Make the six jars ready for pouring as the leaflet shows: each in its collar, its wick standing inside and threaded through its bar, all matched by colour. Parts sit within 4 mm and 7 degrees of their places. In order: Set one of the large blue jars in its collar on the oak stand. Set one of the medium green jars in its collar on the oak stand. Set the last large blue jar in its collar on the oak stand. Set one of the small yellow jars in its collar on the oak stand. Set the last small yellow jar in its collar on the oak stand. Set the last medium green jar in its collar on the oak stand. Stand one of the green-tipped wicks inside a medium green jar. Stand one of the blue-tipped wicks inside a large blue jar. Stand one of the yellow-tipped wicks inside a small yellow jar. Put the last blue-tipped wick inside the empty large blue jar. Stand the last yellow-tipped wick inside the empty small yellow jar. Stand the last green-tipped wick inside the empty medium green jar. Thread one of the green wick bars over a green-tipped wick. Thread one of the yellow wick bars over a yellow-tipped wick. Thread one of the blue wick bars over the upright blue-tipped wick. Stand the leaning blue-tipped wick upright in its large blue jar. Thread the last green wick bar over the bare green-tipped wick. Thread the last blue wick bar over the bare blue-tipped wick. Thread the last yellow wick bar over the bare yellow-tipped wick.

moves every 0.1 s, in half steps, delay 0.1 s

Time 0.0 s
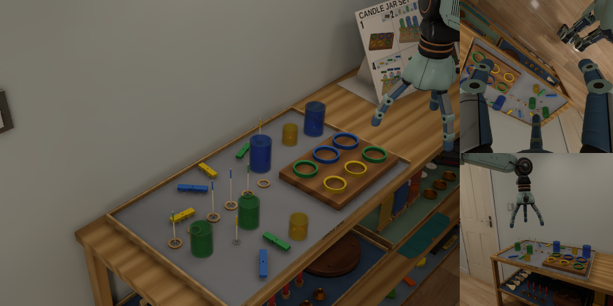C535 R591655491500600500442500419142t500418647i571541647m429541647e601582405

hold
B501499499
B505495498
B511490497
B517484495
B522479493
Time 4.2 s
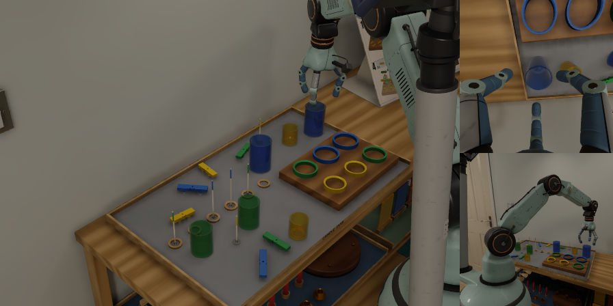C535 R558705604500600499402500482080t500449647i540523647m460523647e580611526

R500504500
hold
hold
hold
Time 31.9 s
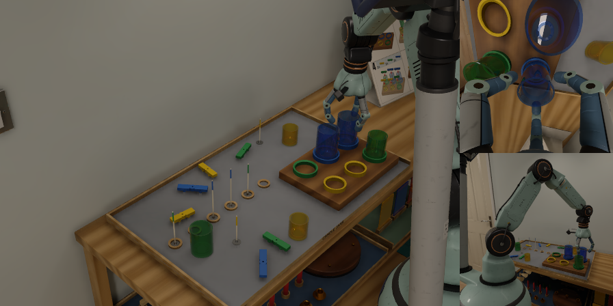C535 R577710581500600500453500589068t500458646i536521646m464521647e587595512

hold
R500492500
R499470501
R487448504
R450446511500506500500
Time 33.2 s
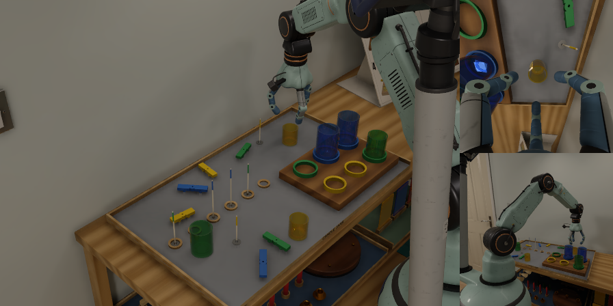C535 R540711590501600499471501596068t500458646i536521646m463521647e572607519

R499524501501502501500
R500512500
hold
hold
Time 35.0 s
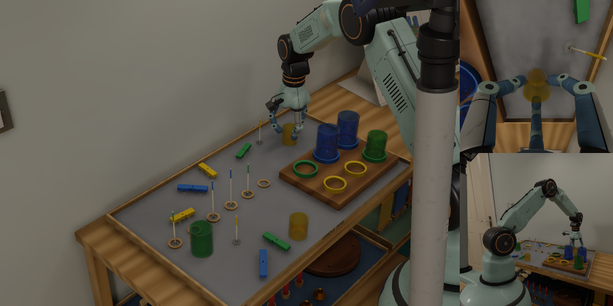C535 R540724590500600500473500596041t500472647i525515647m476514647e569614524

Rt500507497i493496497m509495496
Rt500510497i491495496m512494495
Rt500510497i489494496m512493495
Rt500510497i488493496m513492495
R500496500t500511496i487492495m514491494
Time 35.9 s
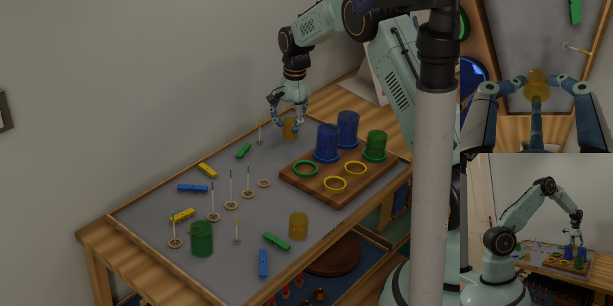C535 R540717589500600500472500596039t500473646i525514646m477513646e570611522

R525390471500476500500i491494497m510493496
R541394456500474500500t500510497i489493496m512492495
R557414438499474499500t500511496i488492495m513492494
R572440424499474499500i487492495m514491494
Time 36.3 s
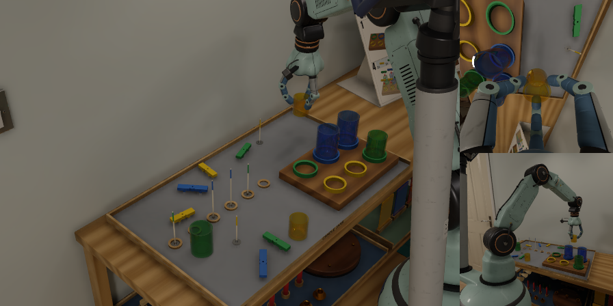C535 R547694582499600501455499589038t500473646i525514646m478513646e577598510

R580468413499474499500
R585492409499474499500
R585518409499474499500
R579540415499474499500
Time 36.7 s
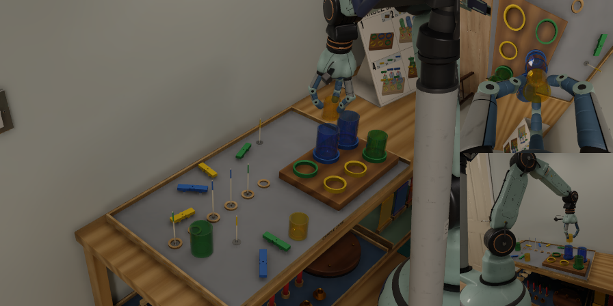C535 R564689564499600501439499579038t500473646i525514646m478513646e586585492

R566568430497474497500
R550588448497476497500
R529586470499480499500
R513568485500486500500
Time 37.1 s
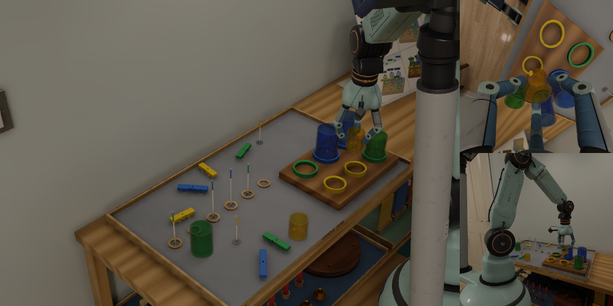C535 R577704550500600500425500567038t500473646i525514646m478513646e589582486

R504542493500492500500
R503524497499496499500
R500510500t500510497i489493496m511493496
Rt500508498i491494497m509494497
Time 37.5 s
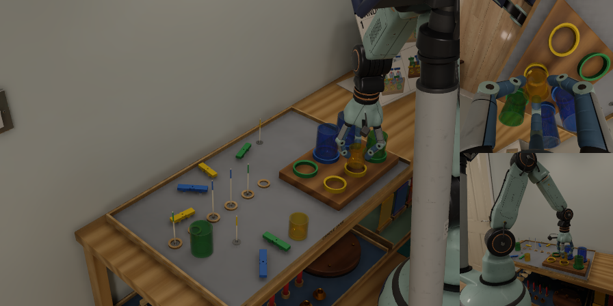C535 R578713549500600500422500562038t500473646i525514646m478513646e588584492

hold
Rt500508497
hold
hold
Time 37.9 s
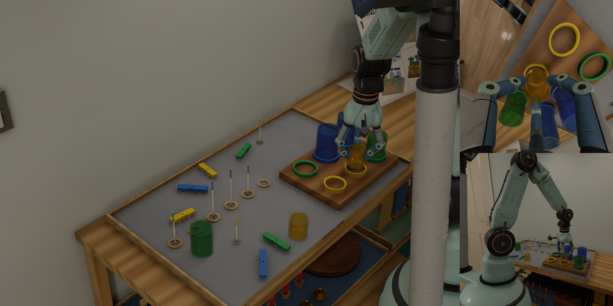C535 R578713549500600500422500562039t500473647i525514646m477513647e588585492

R504510502
R506518503
R503520503
R500518500500498500500
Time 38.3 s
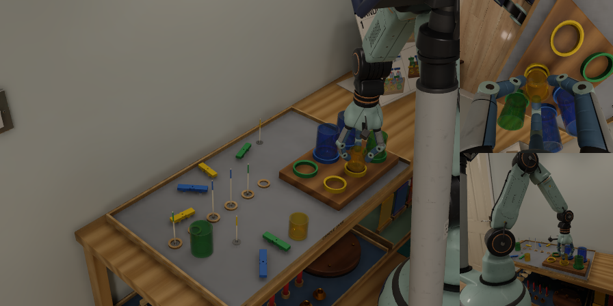C535 R579715549500600500422500562039t500473647i525514646m477513647e588585494

R500516500
R500512500
R500506500t500510496i489492495m511493495
Rt500511496i488492495m513492494
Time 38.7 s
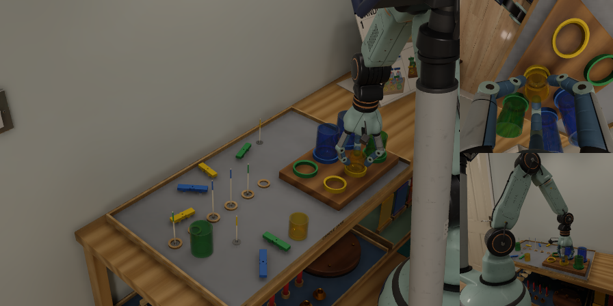C535 R579718549500600500421500562039t500473646i525514646m477513647e587587497

Ri487491495
Rt500511496
R500502500t500509497i490493496m510494496
Rt500503499i497498499m503498499
Rt500499500i501501500m499501500
Rt500497500i503502500m497502500
Rt500495500i504502500m496502500
Rt500485500i513507500m486508500
Rt500488500i509505500m488506500
Rm492505500
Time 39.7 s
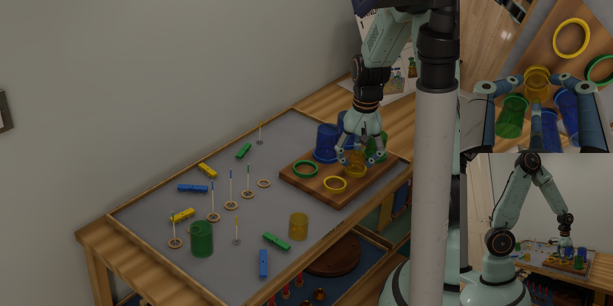C535 R579719549500600500421500562052t500465647i530517646m472516647e587587497

hold
hold
hold
R500498500
R500492500
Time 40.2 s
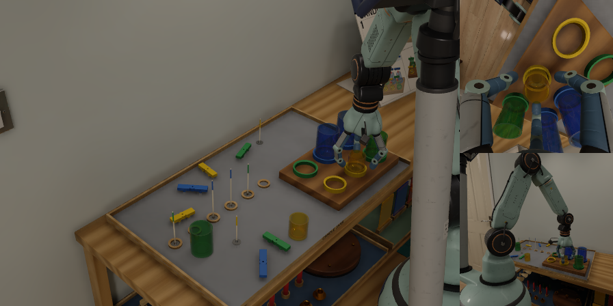C535 R579719549500600500421500562068t500458647i536521646m464521647e587587497

R500474500
R496454493
R475444468
R454448439
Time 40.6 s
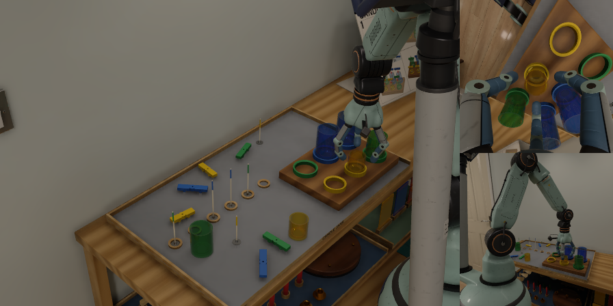C535 R578712548500600500421500562068t500458647i536521646m464521647e588585493

R436468417500500500500
R426488407
R424498402
R422500400
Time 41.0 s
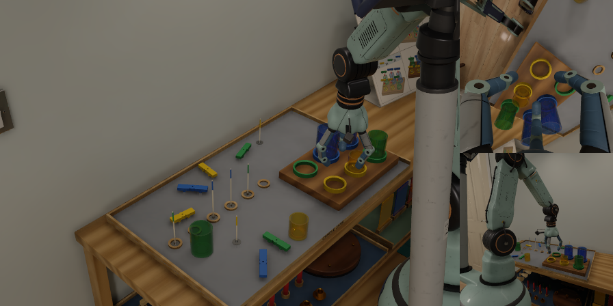C535 R564706530501600501421500562068t500458647i536521646m464521647e589580477

R422504400
R424508402
R426516404497500503500
R430526412
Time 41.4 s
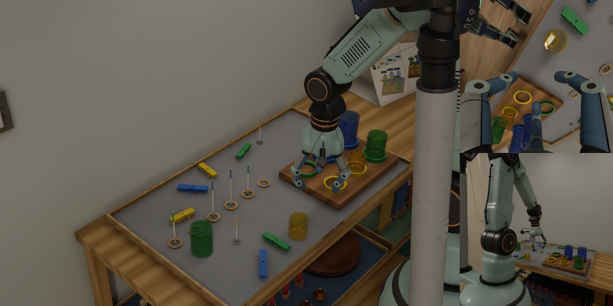C535 R548707509501600501421500562068t500458647i536521646m464521647e590578471

R447536432
R466538458
R485532478
R495522491
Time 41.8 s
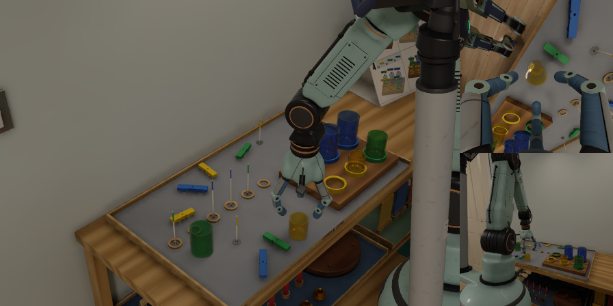C535 R538714496501600501421500562068t500458647i536521646m464521647e584580473

hold
hold
R500500500
hold
